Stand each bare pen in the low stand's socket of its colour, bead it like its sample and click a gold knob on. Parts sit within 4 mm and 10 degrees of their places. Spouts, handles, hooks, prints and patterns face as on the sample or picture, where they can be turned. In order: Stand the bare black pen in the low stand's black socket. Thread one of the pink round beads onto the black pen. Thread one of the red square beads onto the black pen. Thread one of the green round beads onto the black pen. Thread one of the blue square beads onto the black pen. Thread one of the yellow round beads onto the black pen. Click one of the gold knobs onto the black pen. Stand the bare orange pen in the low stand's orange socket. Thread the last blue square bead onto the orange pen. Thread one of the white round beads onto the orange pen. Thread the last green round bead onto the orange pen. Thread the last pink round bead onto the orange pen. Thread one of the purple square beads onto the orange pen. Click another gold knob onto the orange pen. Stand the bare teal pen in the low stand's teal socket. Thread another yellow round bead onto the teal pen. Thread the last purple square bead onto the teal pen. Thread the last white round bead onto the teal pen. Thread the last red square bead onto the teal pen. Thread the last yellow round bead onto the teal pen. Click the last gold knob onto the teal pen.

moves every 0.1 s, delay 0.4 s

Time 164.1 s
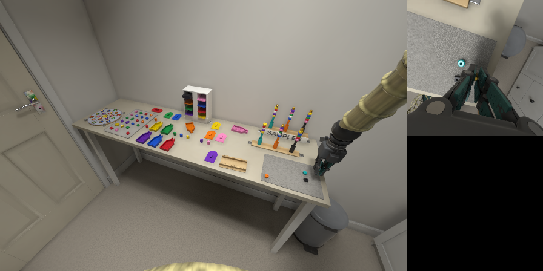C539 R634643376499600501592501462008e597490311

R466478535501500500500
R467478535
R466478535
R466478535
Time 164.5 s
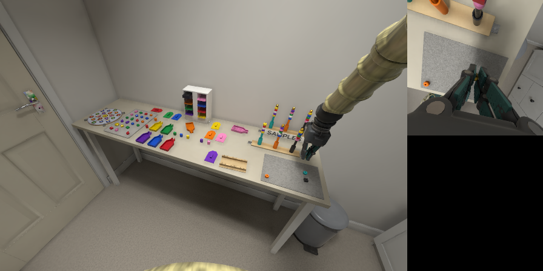C539 R620633390500600501592501462008e584489315

R467479535
R467479535
R469481536
R473486538
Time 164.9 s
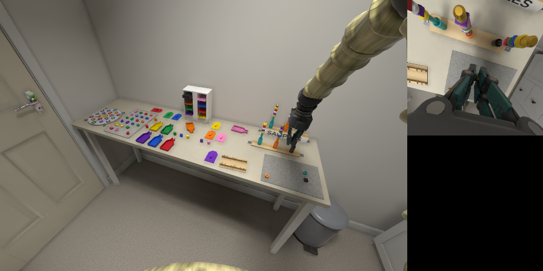C539 R605623406500600501592501462008e572489318

R478492540
R486499533
R493502523
R497502510
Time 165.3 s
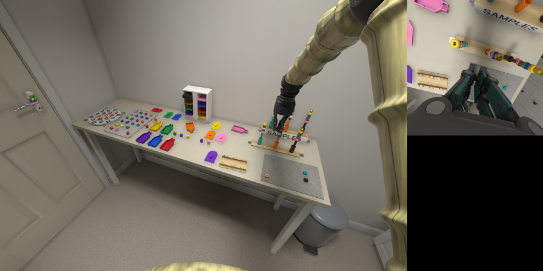C539 R592614422500600501592501462008e564494324

hold
R499499500
hold
R501500500
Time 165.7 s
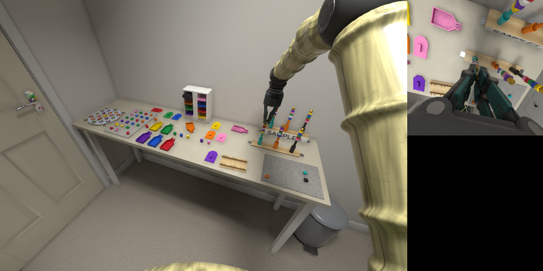C539 R586614434500600501592501462008e562501329

R501502499
R500504499
R500505500
R500505500
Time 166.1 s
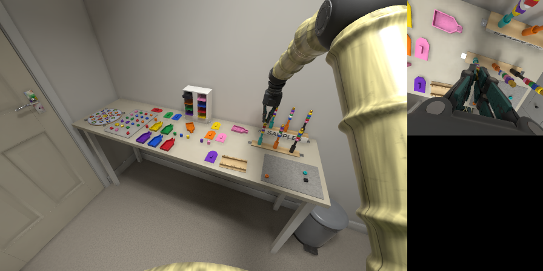C539 R586614434500600501592501462008e562501329

R500504500
R500504500
R500505500
R499505500
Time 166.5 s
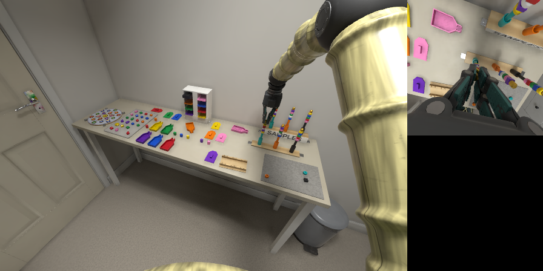C539 R586615434500600501592501462008e563502330

R499506500
R500508500
hold
R500508500
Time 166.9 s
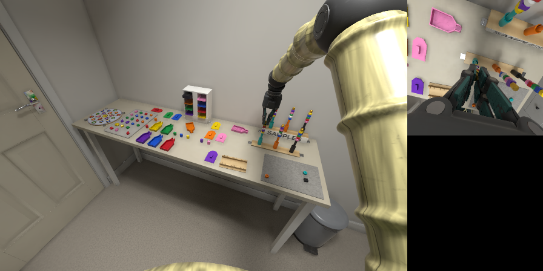C539 R587617434500600502592501462008e563503331

hold
hold
R500504500
R500501500499500500510
R500500500499500500504
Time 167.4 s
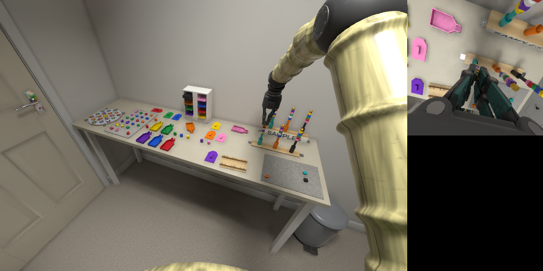C538 R586617435500600502592501462008e563503331

R500499500500500500500
hold
R499499499500500500516
hold
hold
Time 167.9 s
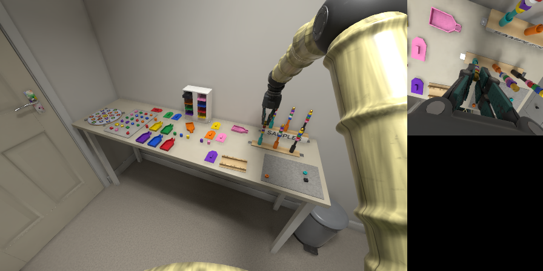C539 R586617434500600501592501462012e563503330

hold
hold
hold
R500500500
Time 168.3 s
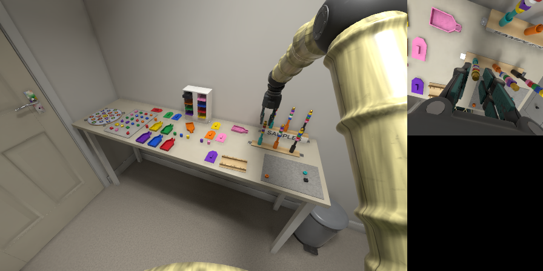C539 R586617434500600501592501462028e563503330

hold
R500499499
R497498493
R494496484
R489493474
R486488467500500500540e486472478
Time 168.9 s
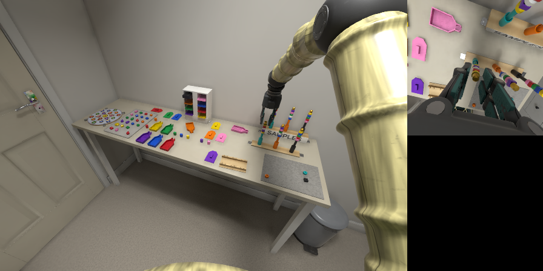C539 R586617434500600501592501462028e563503330

R485483464500500500540
R486478464500500500540
R487475468500500500540
R489475472499500500540
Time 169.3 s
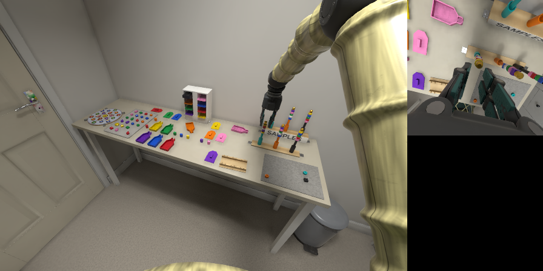C539 R582614424500600501592501462028e559494324

R491480480499500500531
R494487487
R498494494
R500498499
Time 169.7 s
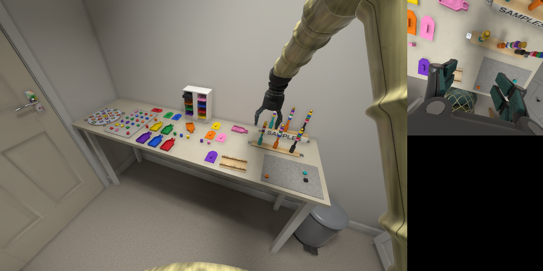C539 R576604410500600502593501462095e553481311

hold
hold
hold
hold
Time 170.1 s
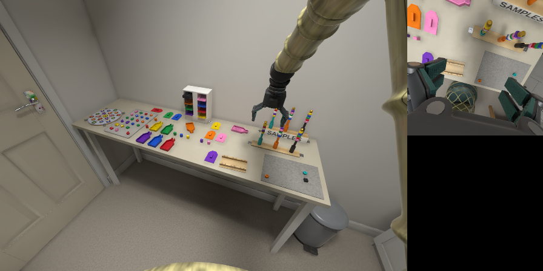C539 R575601407500600502593501462112e552478308

hold
hold
hold
hold
